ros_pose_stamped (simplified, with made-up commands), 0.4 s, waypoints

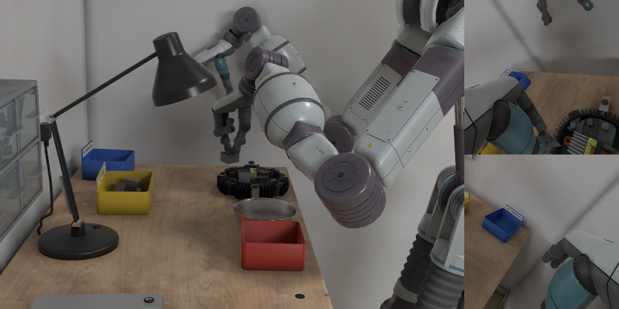R 645 -321 207, 0 0 -100, 99 10 0, 119, tips 21 -14 152, 30 130 154, 6 130 155. L 540 -8 130, -1 -1 -100, -85 53 0, 0, tips 22 -44 153, 24 -73 155, 9 -56 79. Base. Camera 396 1662 567, 8 -96 -27, -100 -9 3
right_pose: {position: {x: 0.6446, y: -0.3207, z: 0.2073}, orientation: {x: 0.670, y: 0.742, z: -0.001, w: 0.001}}
right_gripper: {position: 0.1190}
right_thumb: {thumb_x: 0.0213, thumb_y: -0.0136, thumb_z: 0.1519}
right_index: {index_x: 0.0300, index_y: 0.1296, index_z: 0.1536}
right_middle: {middle_x: 0.0057, middle_y: 0.1302, middle_z: 0.1545}
left_pose: {position: {x: 0.5397, y: -0.0080, z: 0.1304}, orientation: {x: 0.485, y: -0.875, z: 0.003, w: 0.007}}
left_gripper: {position: 0.0001}
left_thumb: {thumb_x: 0.0221, thumb_y: -0.0438, thumb_z: 0.1530}
left_index: {index_x: 0.0240, index_y: -0.0729, index_z: 0.1548}
left_middle: {middle_x: 0.0085, middle_y: -0.0556, middle_z: 0.0786}
base: {forward: 0.0000, left: 0.0000, turn_left: 0.000}

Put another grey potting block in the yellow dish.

right_pose: {position: {x: 0.6445, y: -0.3206, z: 0.2074}, orientation: {x: 0.670, y: 0.743, z: -0.001, w: 0.001}}
left_pose: {position: {x: 0.6206, y: 0.0446, z: 0.1292}, orientation: {x: 0.687, y: -0.727, z: 0.003, w: 0.001}}
left_gripper: {position: 0.0006}
left_thumb: {thumb_x: 0.0237, thumb_y: -0.0551, thumb_z: 0.1499}
left_index: {index_x: 0.0259, index_y: -0.0602, index_z: 0.1510}
left_middle: {middle_x: 0.0085, middle_y: -0.0556, middle_z: 0.0785}
base: {forward: -0.0001, left: -0.0001, turn_left: 0.000}
